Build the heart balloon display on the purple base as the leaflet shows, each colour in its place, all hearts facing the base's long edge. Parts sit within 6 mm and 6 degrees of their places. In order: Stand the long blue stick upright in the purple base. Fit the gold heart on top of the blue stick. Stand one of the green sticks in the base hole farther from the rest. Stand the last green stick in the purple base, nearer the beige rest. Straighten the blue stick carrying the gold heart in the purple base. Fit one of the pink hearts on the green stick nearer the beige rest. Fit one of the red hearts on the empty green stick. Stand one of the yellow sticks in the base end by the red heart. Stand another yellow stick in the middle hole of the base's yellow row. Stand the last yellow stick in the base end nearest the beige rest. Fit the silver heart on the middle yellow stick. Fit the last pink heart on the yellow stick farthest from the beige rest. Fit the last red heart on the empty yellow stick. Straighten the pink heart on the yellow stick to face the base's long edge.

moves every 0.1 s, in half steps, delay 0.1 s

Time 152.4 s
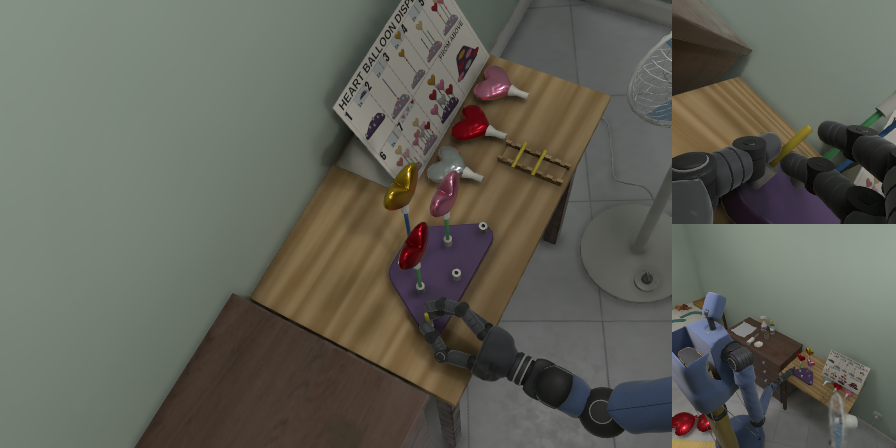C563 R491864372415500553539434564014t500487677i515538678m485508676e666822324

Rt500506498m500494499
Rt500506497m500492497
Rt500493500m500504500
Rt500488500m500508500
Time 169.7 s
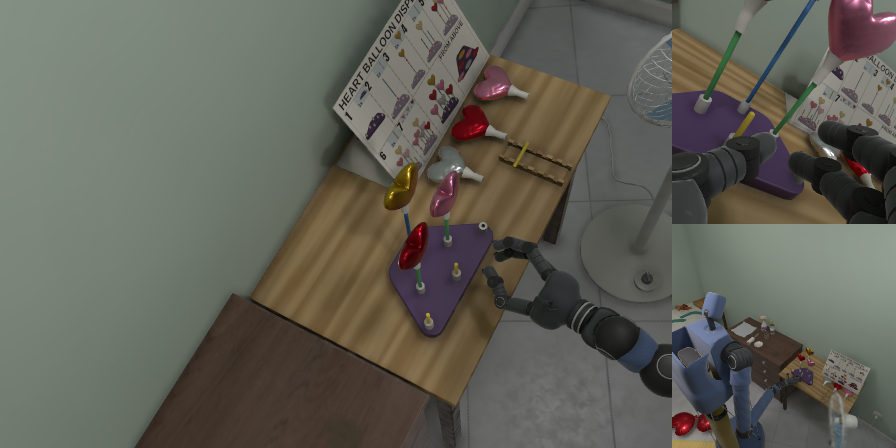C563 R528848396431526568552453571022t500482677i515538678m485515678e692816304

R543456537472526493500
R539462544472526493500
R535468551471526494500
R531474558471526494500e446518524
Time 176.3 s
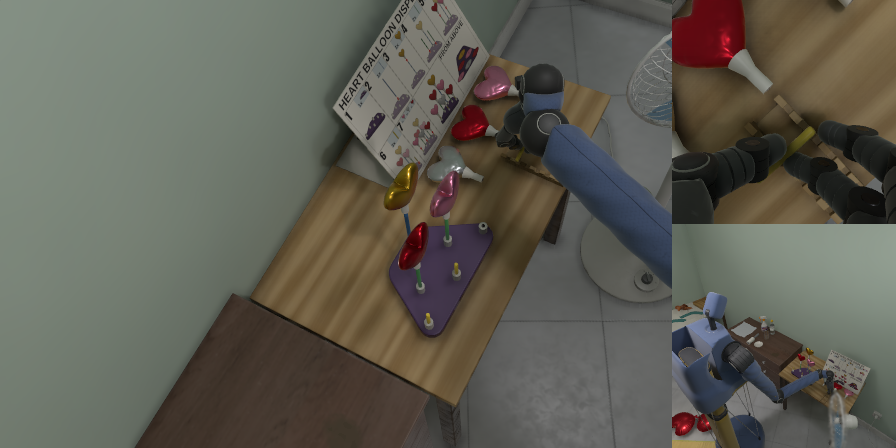C563 R545862469493598519598503522012t500490675i515538678m485511677e618815348

R482462441532478500500
R480464439532478500500
R478464443531478502500e546520446
R477468445531478502500e542518444
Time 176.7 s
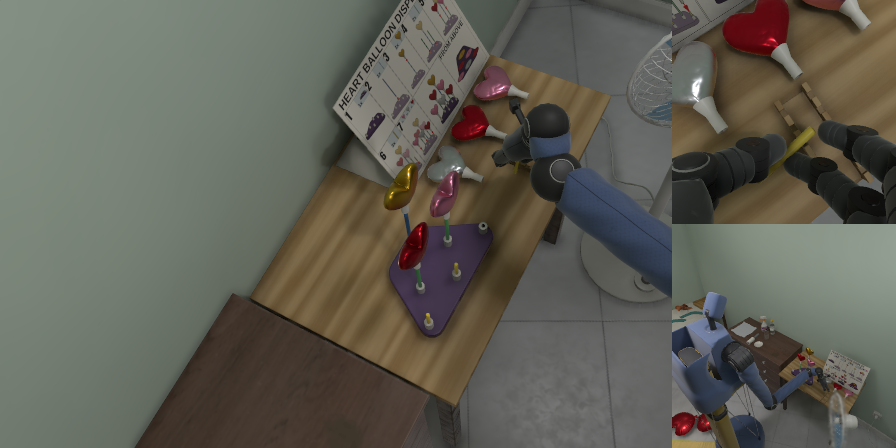C563 R541855457488591539593497537012t500491675i515538678m485511677e632820338

R478470447532478505500
R476472449532478505500
R476474454532478505500
R476476458534478506500
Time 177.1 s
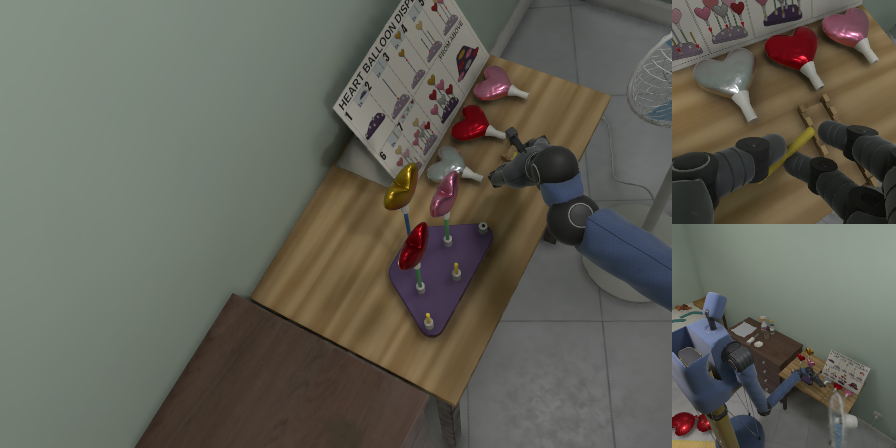C563 R536849448478580556587489549012t500491675i515538678m485511677e643823327

R473480459533476508500
R472482460532476509500e525508429
R475486464532476509500
R476490465532476509500
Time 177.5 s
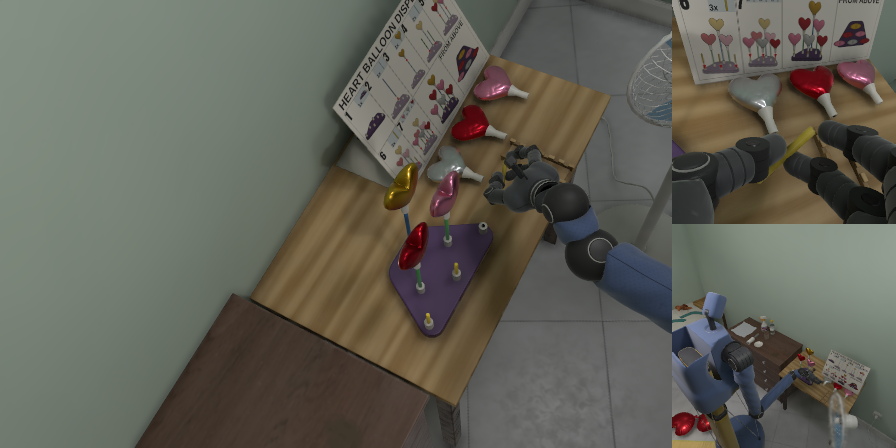C563 R531845441465566567578482559012t500491675i515538678m485511677e651824314

R478494466532476509500
R483496467532476509500
R484500468532476509500
R487502467530474508500
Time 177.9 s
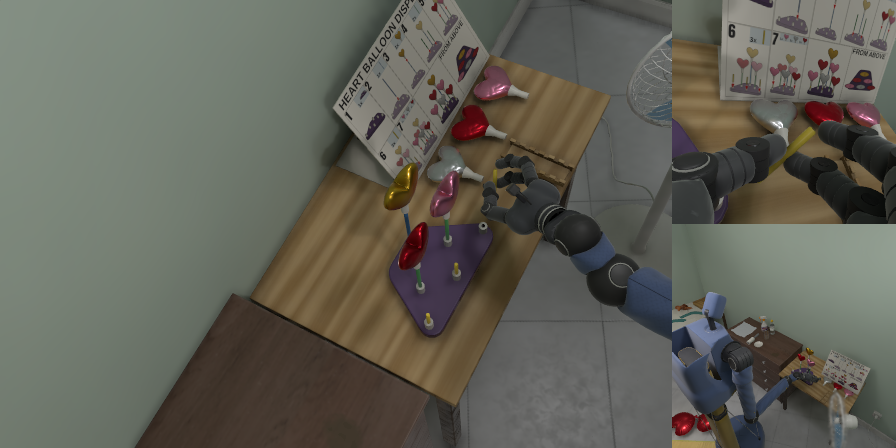C563 R526844434451548572569472566011t500491675i515538678m485511677e662824308

R490506466530474508500
R493510468530474508500
R495514469530474508500
R498516468531474507500
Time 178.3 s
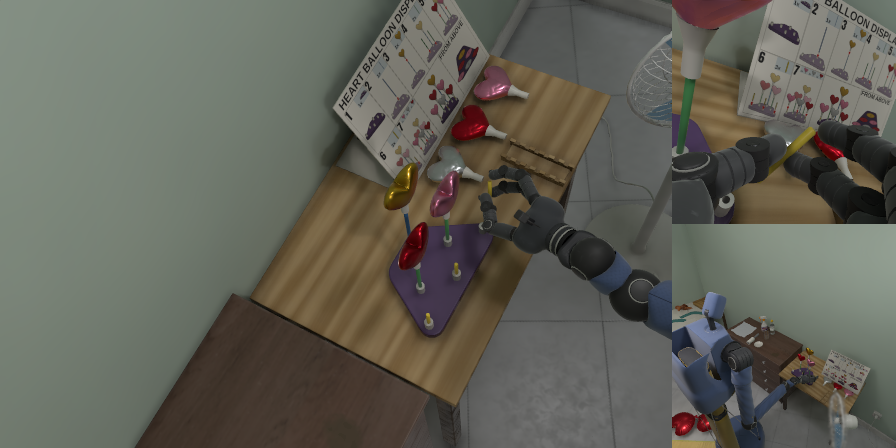C563 R524845428436531570559461571011t500491675i515538678m485511677e675821309

R500516468531474507500
R504522470531474507500
R502522476531474507500
R503522483531474507500
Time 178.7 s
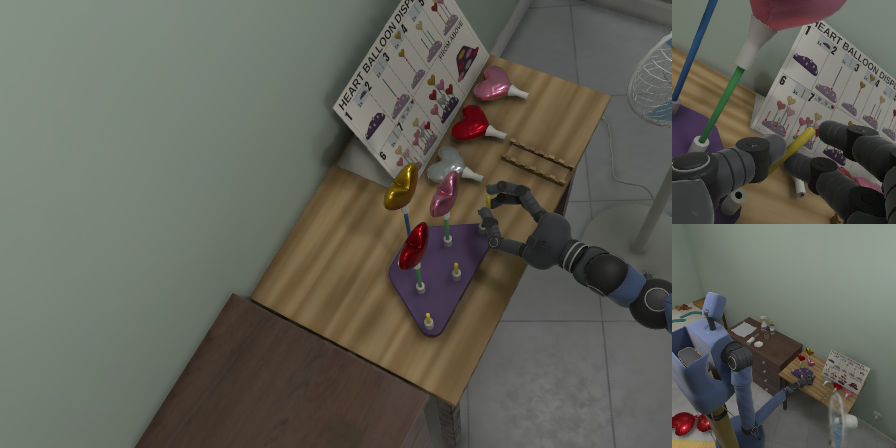C563 R524849423423513563548447570011t500491675i515538678m485511677e685818315

R498526492527478505500e515486565
R490532501523482504500
R489526507517486503500
R494514503508492502500
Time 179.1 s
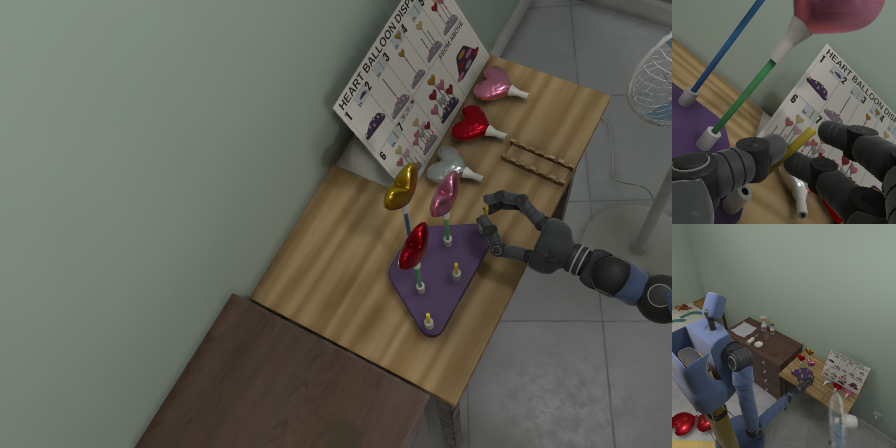C563 R522855422416501554541437566011t500491675i515538678m485511677e687816324

hold
hold
hold
hold
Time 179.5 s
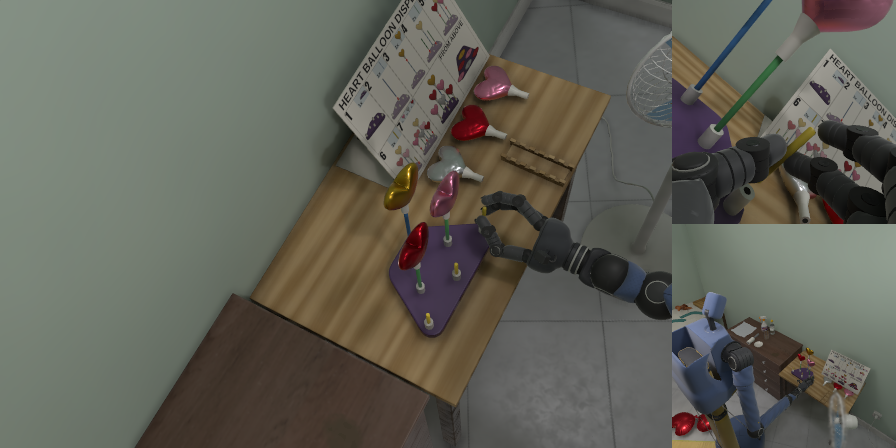C563 R522855422415500553541437566011t500491675i515538678m485511677e687816325

R499500497
R497500498
R498500496
hold
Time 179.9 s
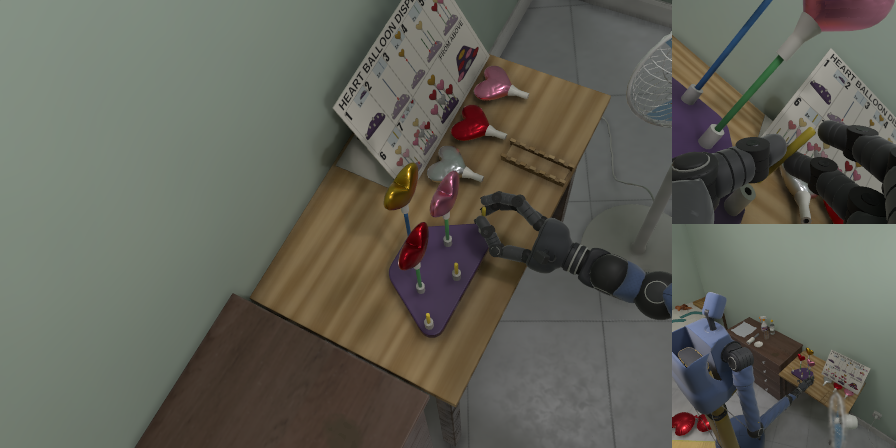C563 R522855423415500553541437566011t500491675i515538678m485511677e686816325

hold
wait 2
R501504498503500499500
R501508498506500497500
R502510497506500497500
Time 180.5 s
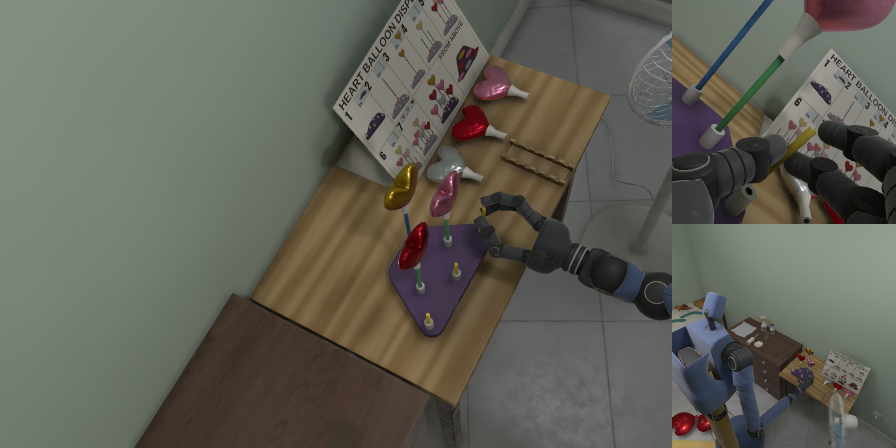C563 R522856422415500553540436565011t500491675i515538678m485511677e686816326

R502508497
R502506497
R499506497
R499510497
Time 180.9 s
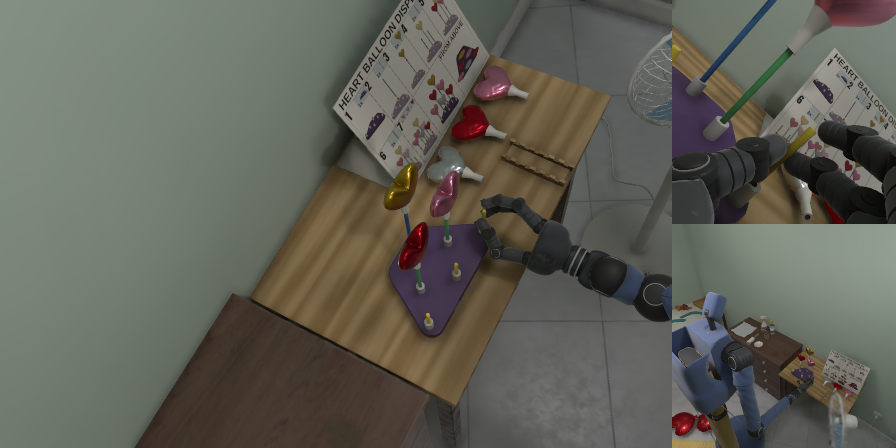C563 R522858422415500553540434564011t500491675i515538678m485511677e686816326

R499512497
R502510497
R502508497
R501510498
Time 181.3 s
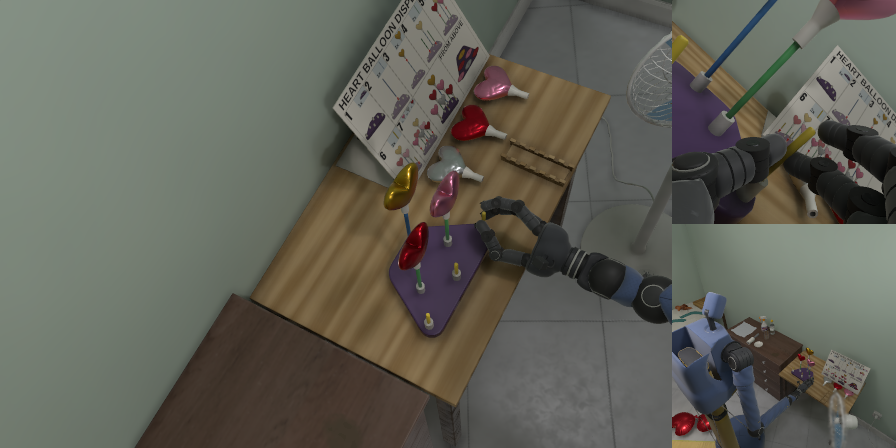C563 R522860422415500553540434564011t500491675i515538678m485511677e685816325

R499510497
R499510497
R499510497
R501510498
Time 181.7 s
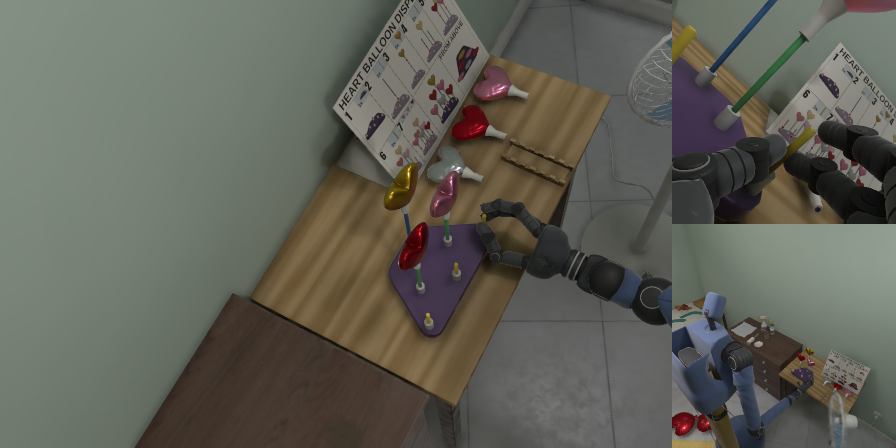C563 R522863422415500553540434564011t500491675i515538678m485511677e684817325

hold
hold
hold
hold
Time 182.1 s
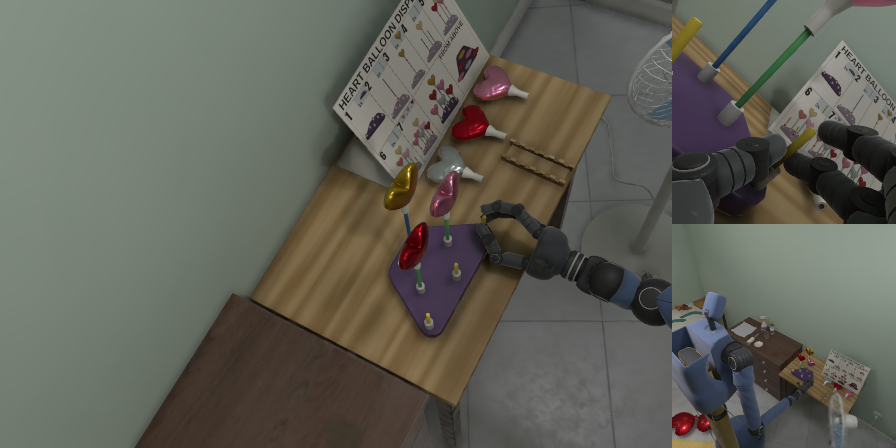C563 R522864422415500553540434564011t500491675i515538678m485511677e683817325

hold
hold
R502498497
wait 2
Rt500493500m500505500
Rt500488500m500509500
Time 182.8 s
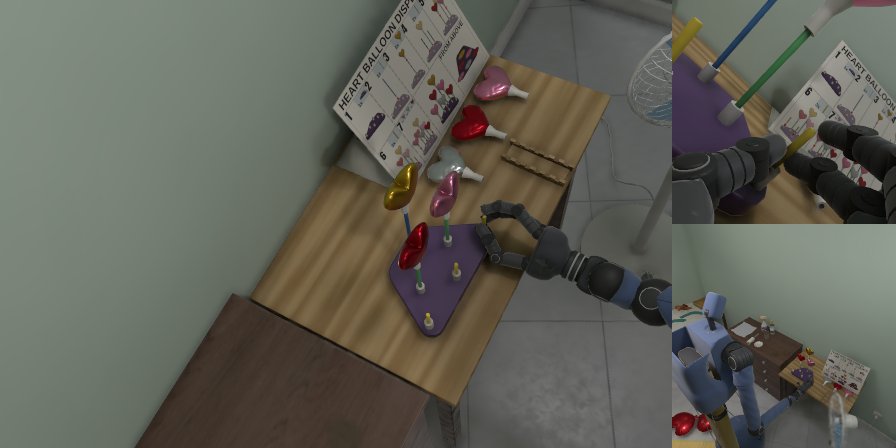C563 R522864422415500553540434564012t500490675i515538678m485511677e683817325

Rt500487499m500510499
Rt500491500m500507500
R499498497t500500501m500499501
Rt500504502m500496502
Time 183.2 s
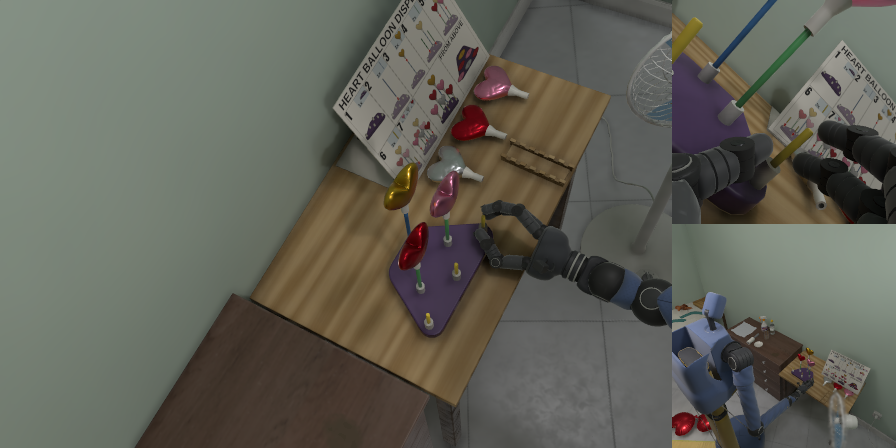C563 R522864422415500553540434564029t500478674i515538678m485520676e684817325

Rm500495502
hold
Rm500498500
hold
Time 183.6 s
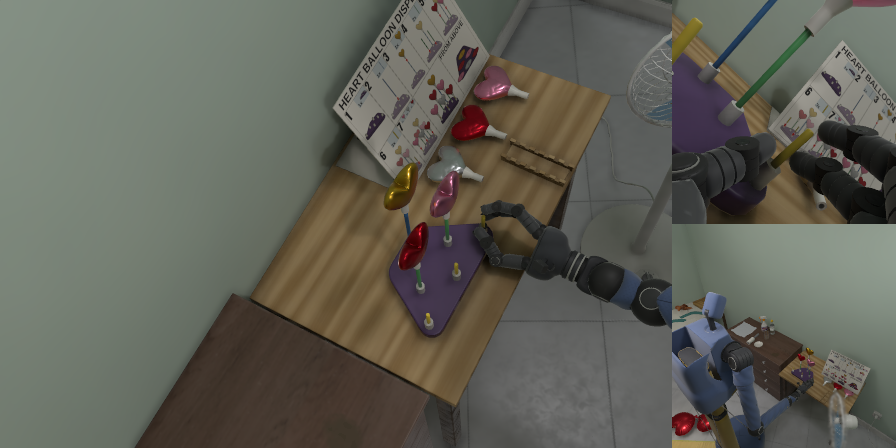C563 R522864422415500553540434564022t500482676i515538678m485515678e683817325

hold
R524488484496504495500t500492501i500486500m500509500
R547476472490508489500
R560470477481510484500t500493500
R559472498477512480500m500504500
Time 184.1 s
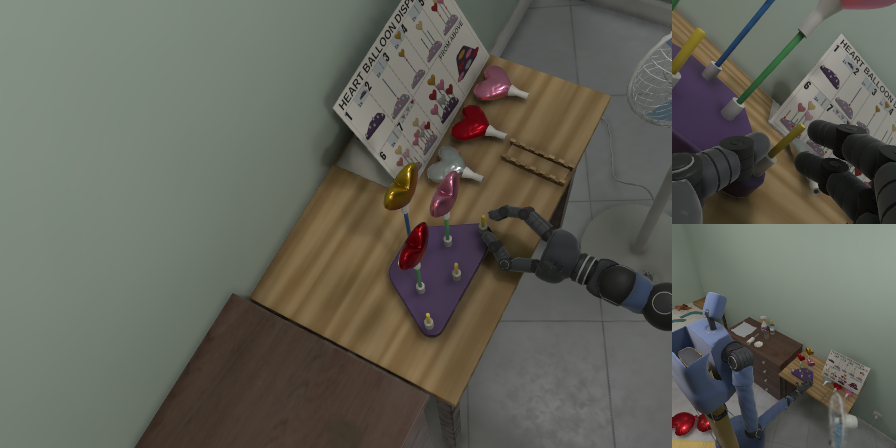C563 R530861419418510556538437567027t500475677i515526678m485523678e692815320

R563476516474512478500e554476515
R565476527474510478500
R566476534472510477500
R561476538472512477500
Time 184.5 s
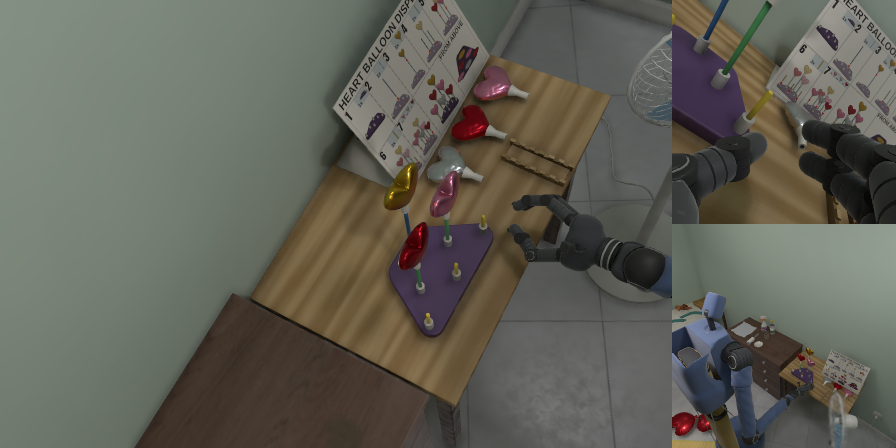C563 R543857424426534558534445576028t500474676i515524678m485525678e704809323

R555476541472512477500
R546478543472514477500
R536480549475516476500
R527482553475518476500e475492578
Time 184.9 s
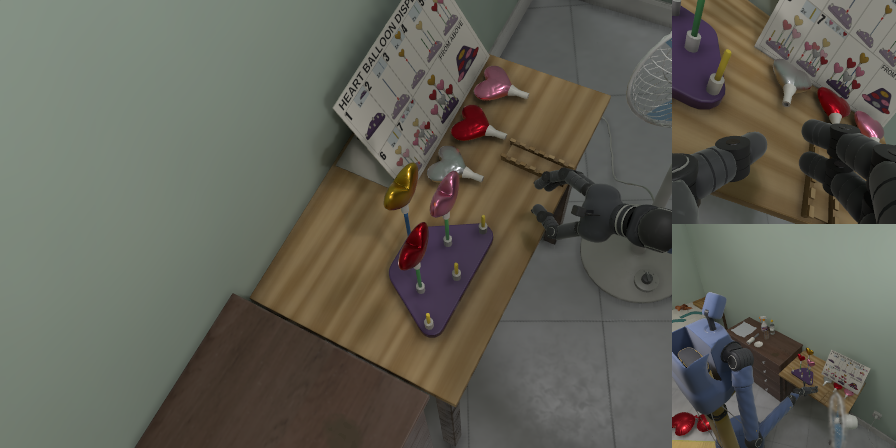C563 R554854434439556556534455583028t500474676i515524678m485525678e708805332

R514484559477520475500e453500584
R499486564477520475500e426510579
R480490565479522476500
R466492561480524474500
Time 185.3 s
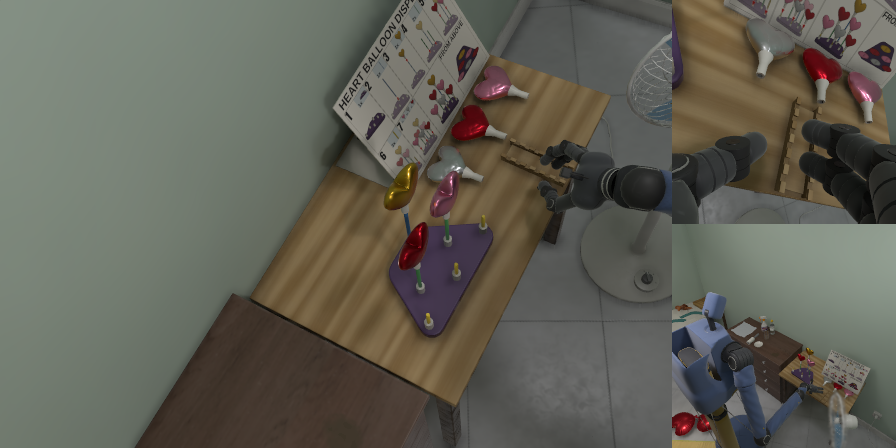C563 R555852447457573553539462584028t500474676i515524678m485525678e696806346

R451498548480524474500
R439498541481522477500
R424504527479522476500e305536520
R411506517477522475500e300522524
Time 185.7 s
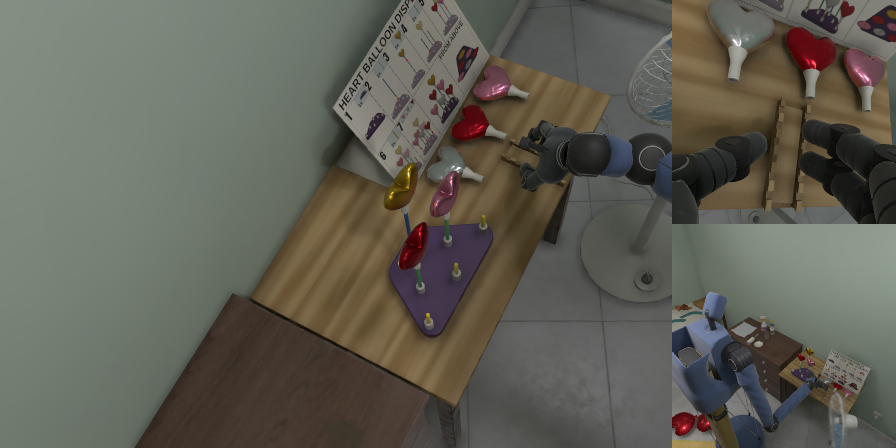C563 R545853456479585548546466582028t500474676i515524678m485525678e664814352

R397510505477522475500e307502537
R392510499477522475500e319480552
R393514493476520477500
R403516492478520478500
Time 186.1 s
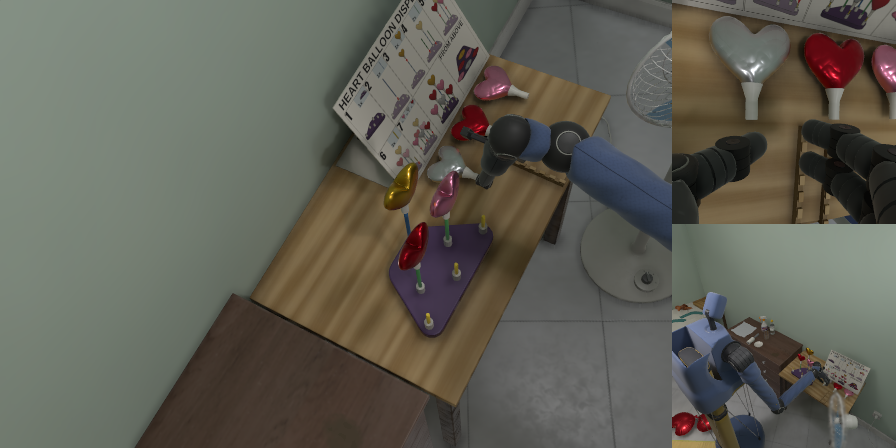C563 R524856457500594534553471579028t500474676i515524678m485525678e629812359

R438528496481516482500
R473534503485512486500
R498526503492506493500
R503508499
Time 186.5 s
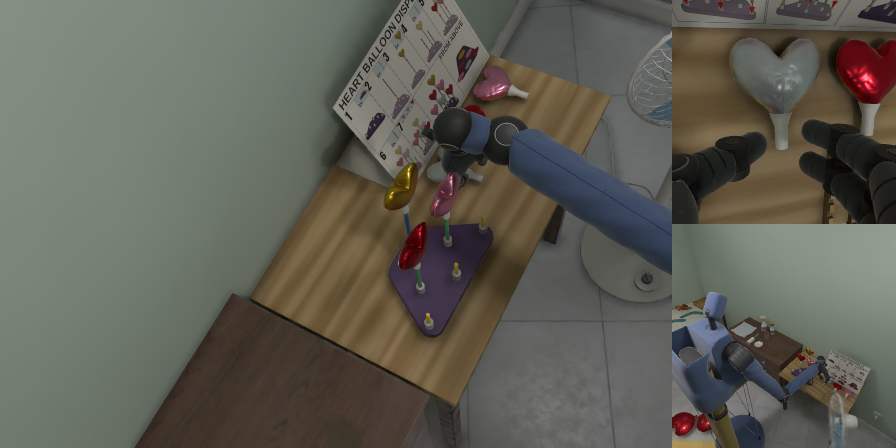C563 R516862457513596523558474577028t500474676i515524678m485525678e613807363

R502500497500500500500
hold
hold
hold
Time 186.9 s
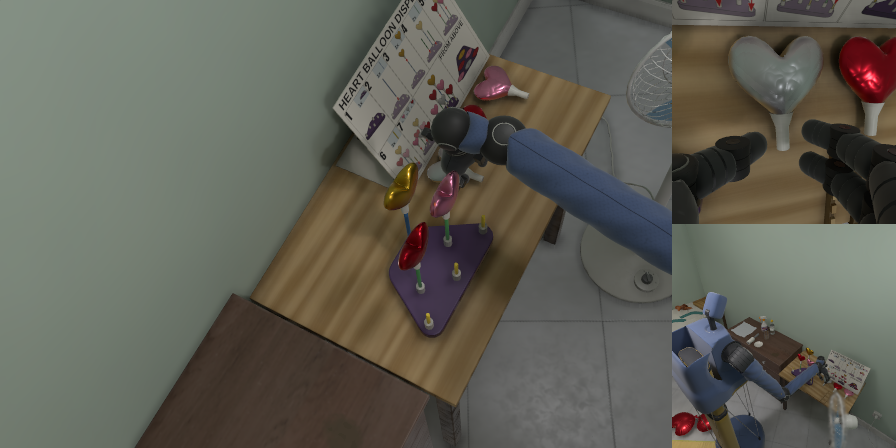C563 R516863457513596523558474577028t500474676i515524678m485525678e612807363

hold
hold
R503498499
hold
hold
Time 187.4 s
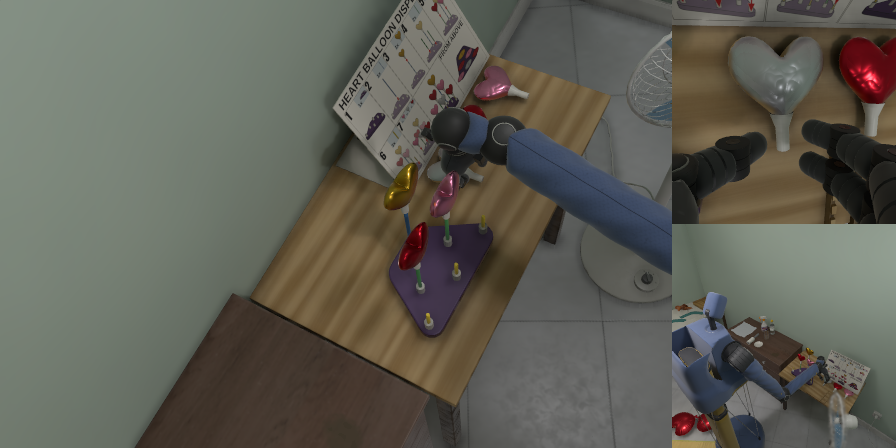C563 R516863457513596523558474577028t500474676i515524678m485525678e612807363

hold
R501520503
R503544506498500499500
R505550507
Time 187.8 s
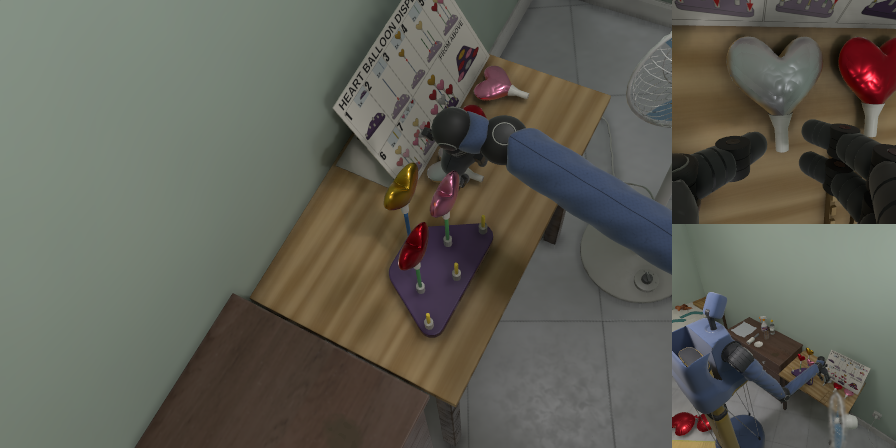C563 R517866458513596523558474577028t500474676i515524678m485525678e612807364

R505540507
R505526503
R504512500
hold
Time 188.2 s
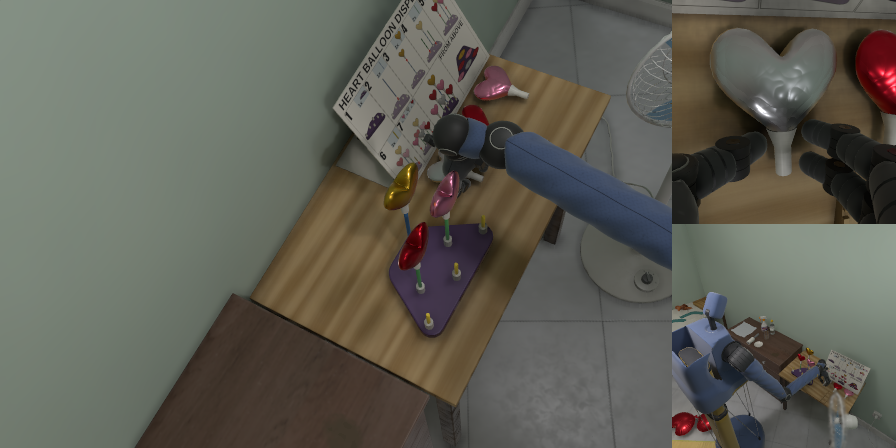C563 R517874460514597522558474578028t500474676i515524678m485525678e613806366

hold
R499500497
hold
R499500497t500499501
R499500497
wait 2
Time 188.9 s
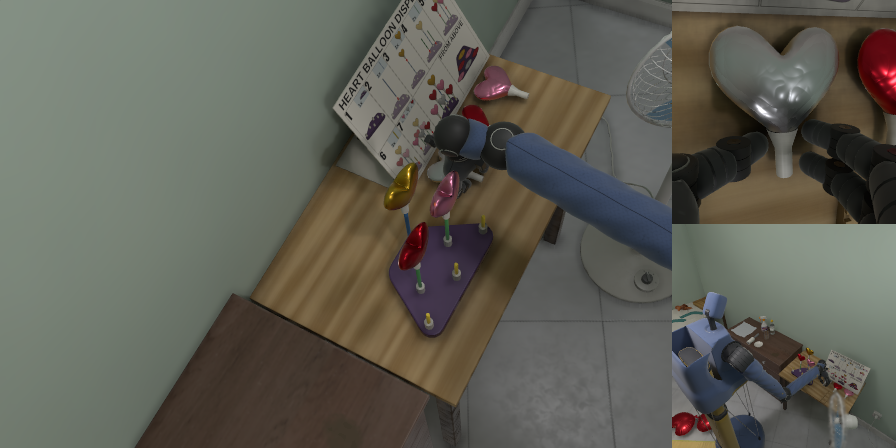C563 R517874459514597522558475578027t500475676i515524678m485525678e613806365

R499502497t500504501i500495500m500495500
Rt500504500
Rt500505500i500495500m500495500
R501500498t500505500i500495500m500495500
Rt500499500i500494500m500495500
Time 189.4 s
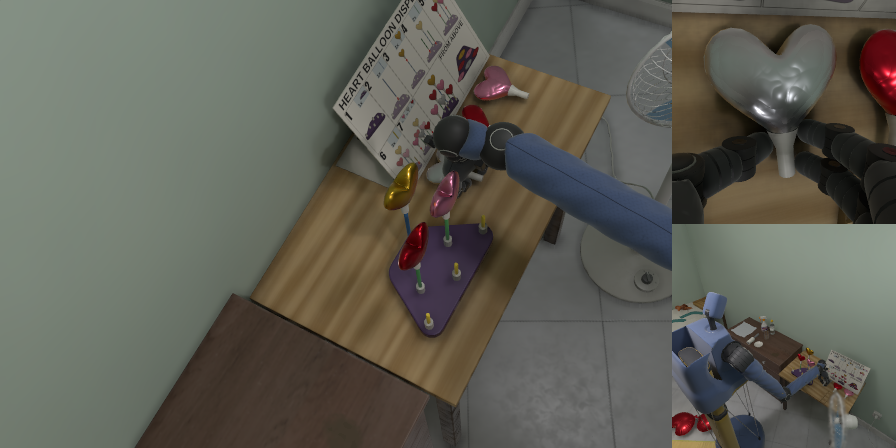C563 R517874459513597522558475578018t500480676i515520679m485520678e613806365

Rt500504499i500496499m500496499
Rt500514494i500488495m500489495
Rt500525488i500482491m500482491
Rt500528486i500479490m500480491
